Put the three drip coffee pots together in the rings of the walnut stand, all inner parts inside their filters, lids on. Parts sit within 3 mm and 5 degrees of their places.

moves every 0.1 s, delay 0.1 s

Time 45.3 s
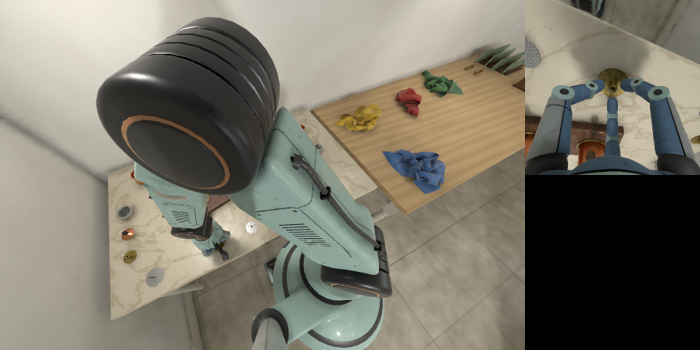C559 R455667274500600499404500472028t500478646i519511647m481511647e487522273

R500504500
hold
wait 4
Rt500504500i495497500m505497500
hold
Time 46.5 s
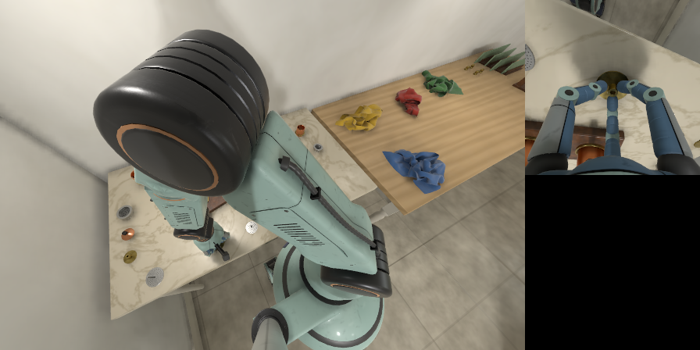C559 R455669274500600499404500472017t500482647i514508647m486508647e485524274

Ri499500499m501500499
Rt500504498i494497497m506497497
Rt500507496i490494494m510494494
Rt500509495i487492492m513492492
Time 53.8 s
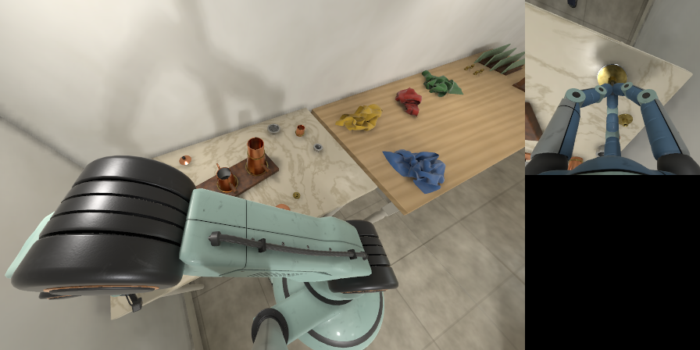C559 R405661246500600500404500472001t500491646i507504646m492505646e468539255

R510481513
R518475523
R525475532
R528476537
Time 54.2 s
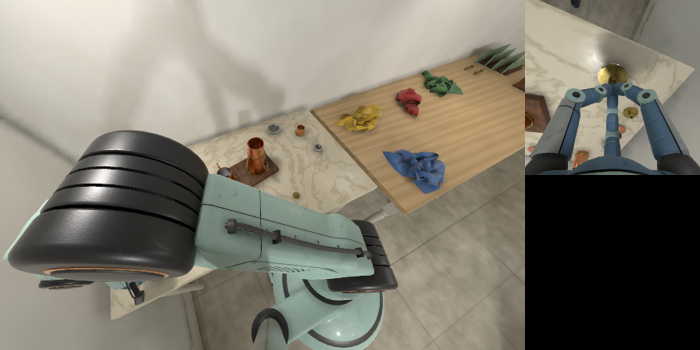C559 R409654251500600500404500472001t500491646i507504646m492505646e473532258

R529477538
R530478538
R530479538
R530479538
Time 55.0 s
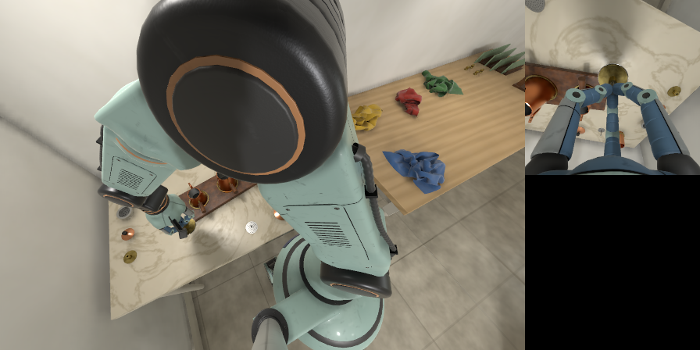C559 R433636283499600499404499472001t500491646i508504646m492505646e499514273

R530481538
R530481539
R529481539
R530482539
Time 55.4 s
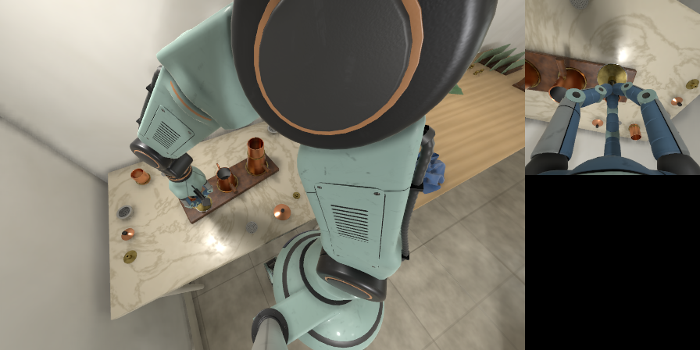C559 R446628300499600499404499472001t500491646i508504646m492505646e511510276

R531482540
R530483539
R529483539
R529484539
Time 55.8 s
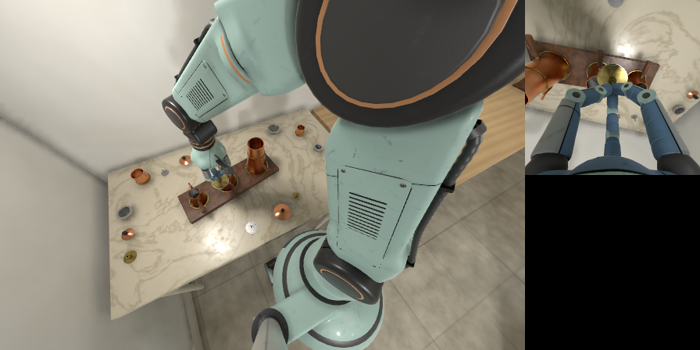C559 R460620318500600499404499472001t500491646i508504646m492505646e520507278

R530485539
R531484541
R530485541
R530487540
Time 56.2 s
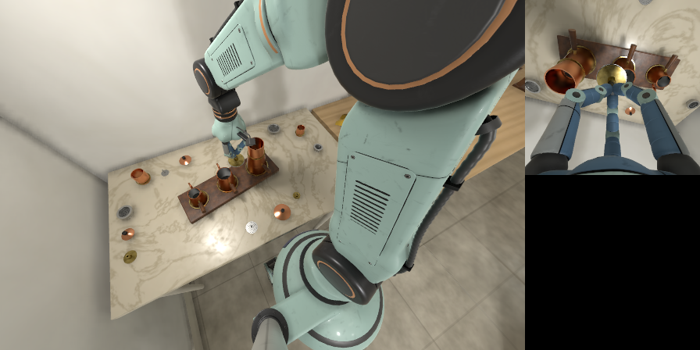C559 R475612338500600500404500472001t500491646i508504646m492505646e524507281

R530489539
R526493533
R519497525
R510502514500500500500
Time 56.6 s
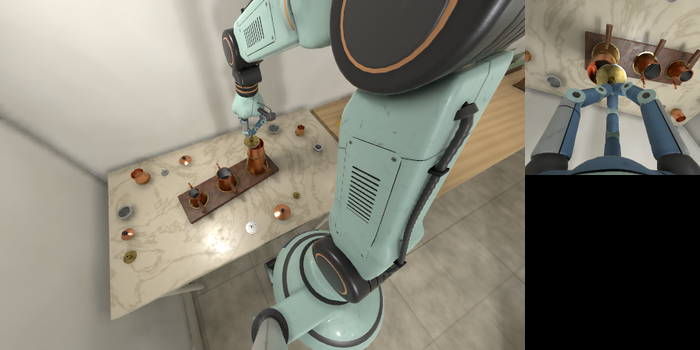C559 R487608355500600500404500472001t500491646i508504646m492505646e526508286

R503505505
R499504500
R499502499
hold
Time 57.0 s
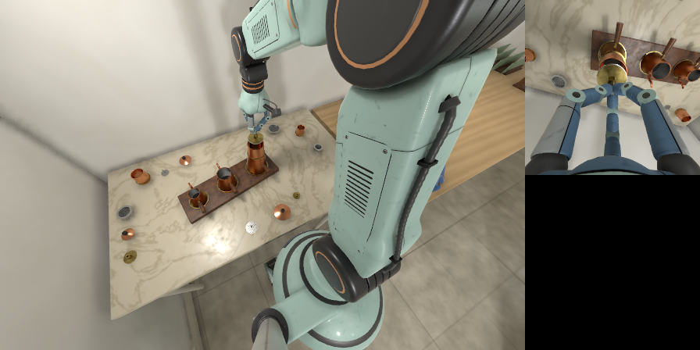C559 R490609358500600499404500472001t500491646i508504646m492505646e526509289

hold
hold
Ri492496496m507495496
hold
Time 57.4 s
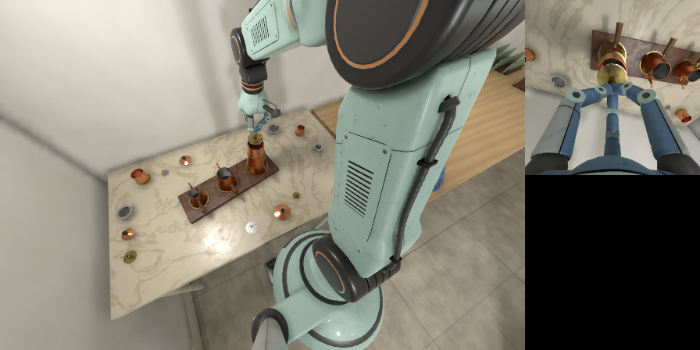C559 R490609358500600500404500472001t500491646i508504646m492505646e526509289

hold
hold
hold
hold
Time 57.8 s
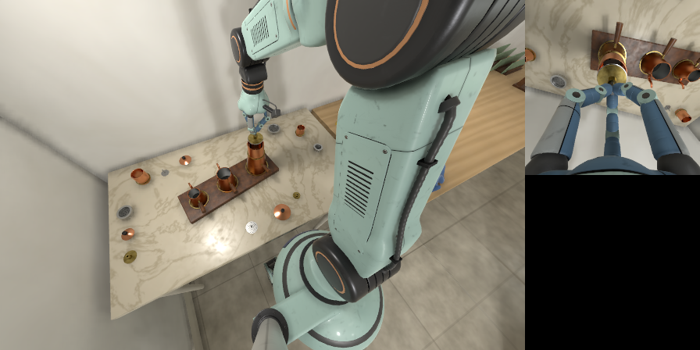C559 R490609358500600500404500472001t500491646i507504647m492504646e526509289

hold
R500501500
R500509500
R500517500
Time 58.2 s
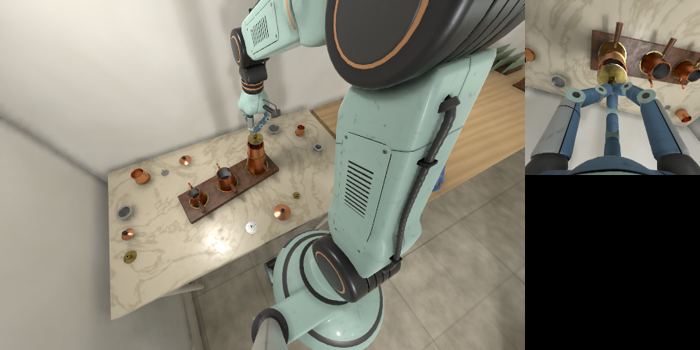C559 R490610358500600500404500472001t500491646i507504647m492504646e526509289

R500517500
R500513500
R500513500
R500516500
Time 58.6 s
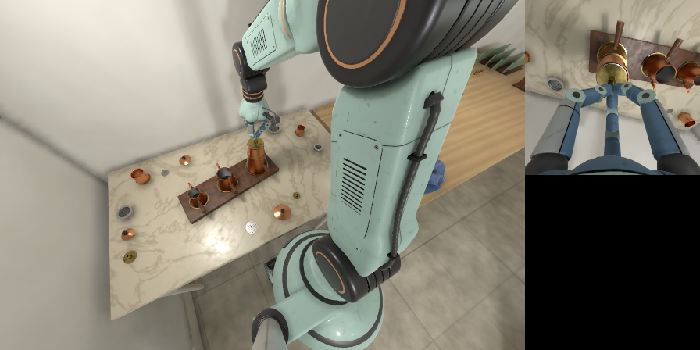C559 R490616358500600499404500472001t500491646i507504647m492504646e525510291

R500519500
R500520500
R500519500
R500517500
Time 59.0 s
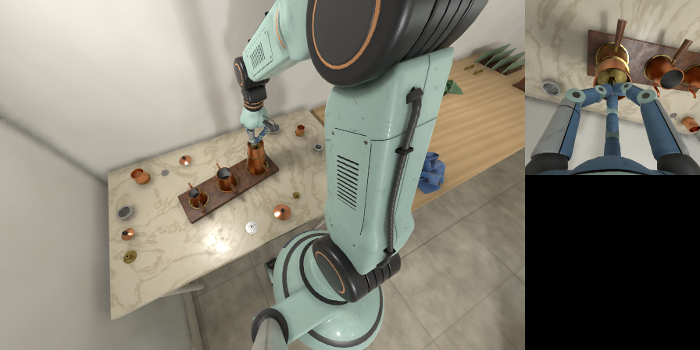C559 R490625358500600499404500472001t500491646i507504647m492504646e523512295

R500510500
hold
hold
hold
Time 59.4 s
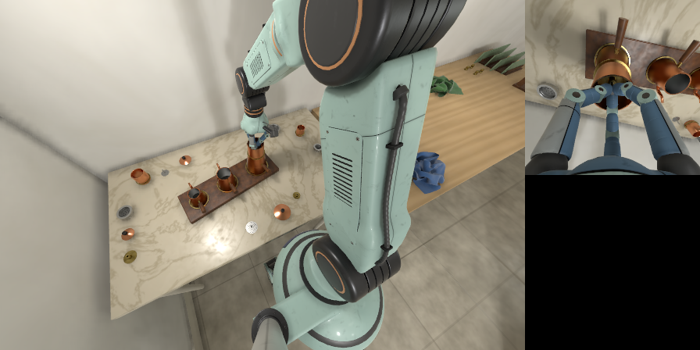C559 R490629358500600499404500472001t500491646i507504647m492504646e522514297

Rt500503499i496498498m504498498
Rt500501500i499500500m500499500
Rt500498500i502501500m498501500
Rt500496500i504502500m496502500
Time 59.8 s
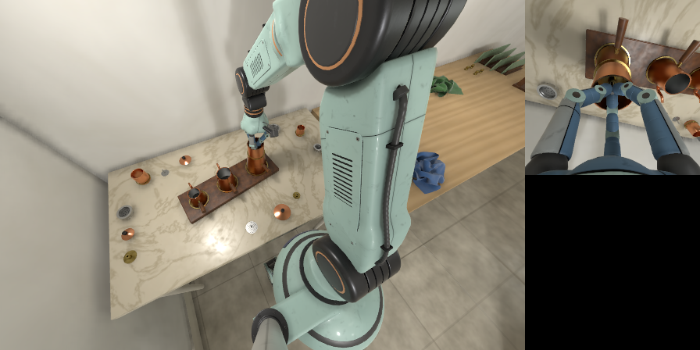C559 R490629358500600500404500472002t500491646i508504647m492504647e522514297

Rt500496499
Rt500498499i503502500m496502500
Ri503502500
Rm496502501
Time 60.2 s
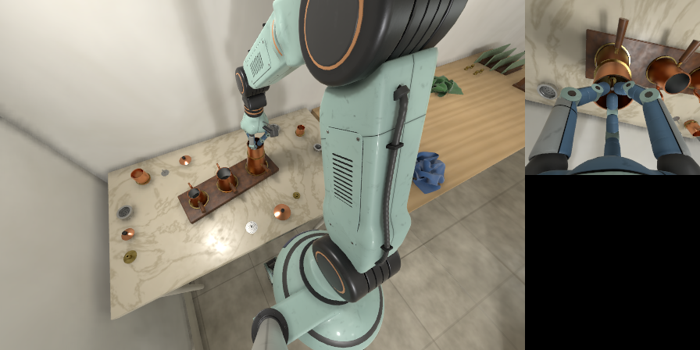C559 R490629358500600500404500472008t500487646i510505646m490505646e522514297

R500497500
R500492500i503502501m496502501
R500485500t500499501m499501501
R500479499
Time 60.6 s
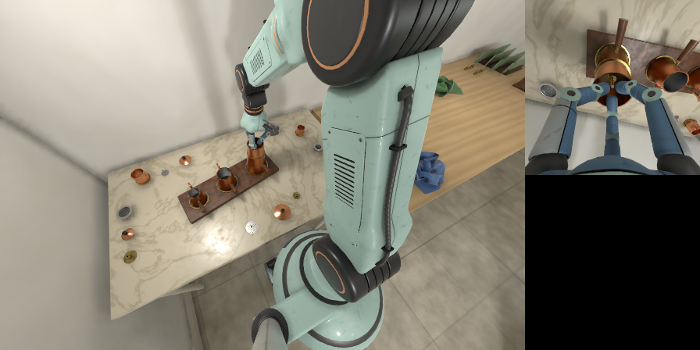C559 R490627358500600500404500472013t500487645i513507646m486507646e523513296

R500482499t500499501m501500500
R500492500
hold
hold
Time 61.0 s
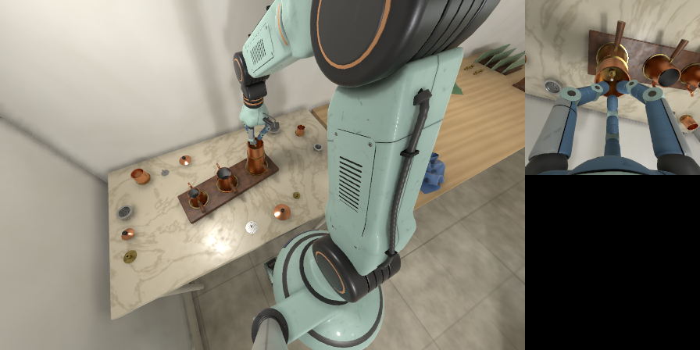C559 R490621358500600500404500472014t500485647i513508647m486508647e524511293

hold
R503493510t500488500i510506500m490506500
R507487522t500476500i520512500m480512500
R512491535t500473500i527516500m473516500
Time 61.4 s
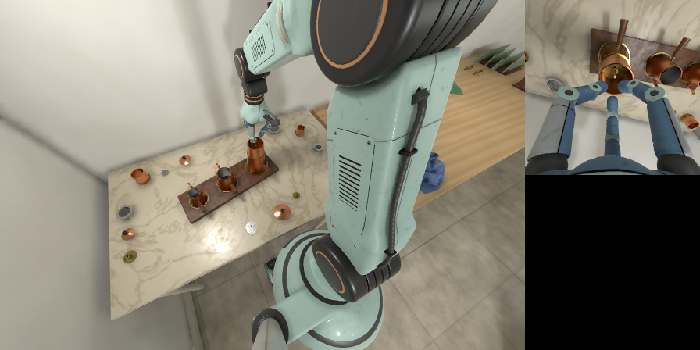C559 R491618362500600500404500472026t500479647i518510647m482510647e524512294

R516498545t500478500
R518505550
R517511549
R517517548
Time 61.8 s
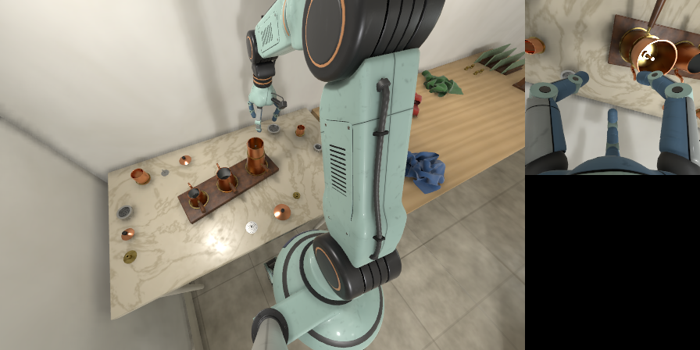C559 R497618381500600499404500472079t500453647i541524647m459524647e524518305

R516522546
R515527543
R514531541
R513536538
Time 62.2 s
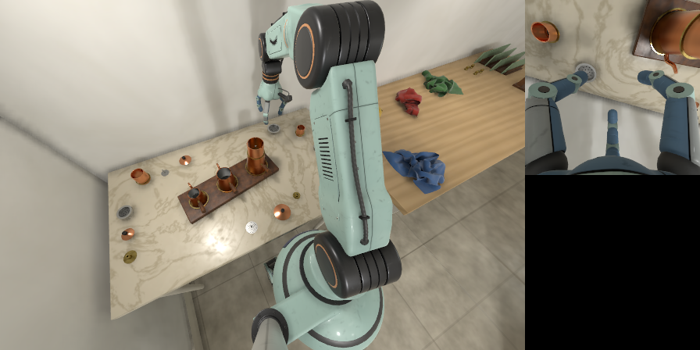C559 R504629401500600499404500472081t500452647i542525647m458524647e524531321

R512539535
R511542532
R509543527
R507538521
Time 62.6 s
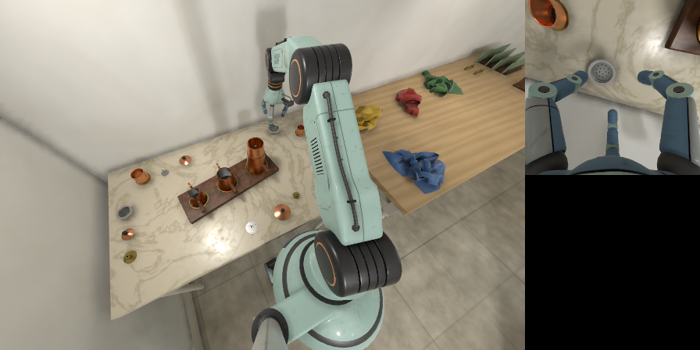C559 R509646416500600499404500472081t500452647i542525647m458524647e526550335

R505531514
R502521507
R500514502
R499506500
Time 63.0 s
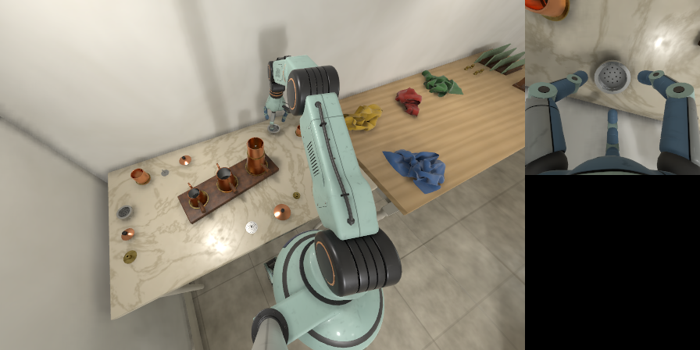C559 R511658421500600499404500472081t500452647i542525647m458524647e526563342

R499502500
hold
hold
R501510499
R501521499
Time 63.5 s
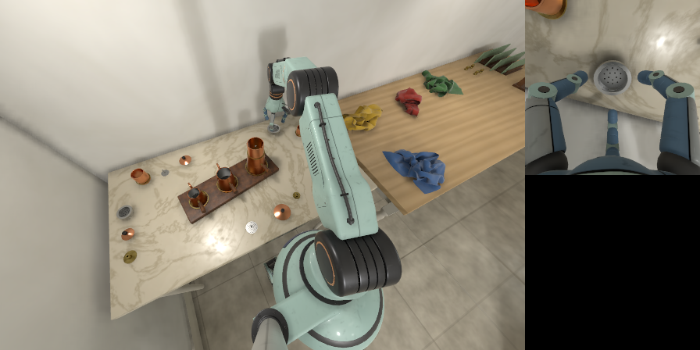C559 R511659421500600500404500472081t500452647i542525647m458524647e526563342

R500524500
R500519500
R500511500
R500503500
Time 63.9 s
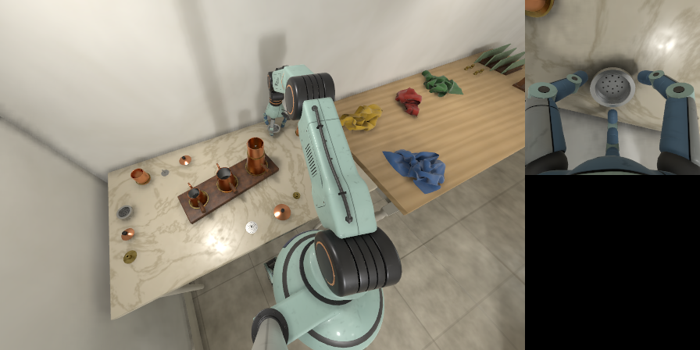C559 R511667421500600499404500472081t500452647i542525647m458524647e526568344

hold
hold
Rt500505500i496497500m504497500
hold
Rt500505500i496497500m504497500
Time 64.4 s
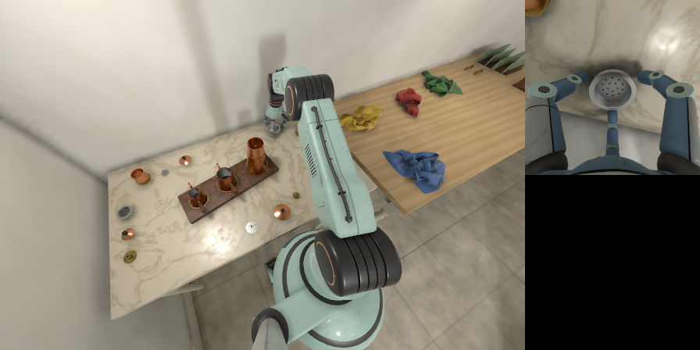C559 R511669421500600500404500472081t500452647i542524647m458524647e526569344

Rt500505500i495498500m504498500
Rt500505500i495498500m504498500
Rt500506500i495498500m505498500
Rt500501500i499499500m505498500
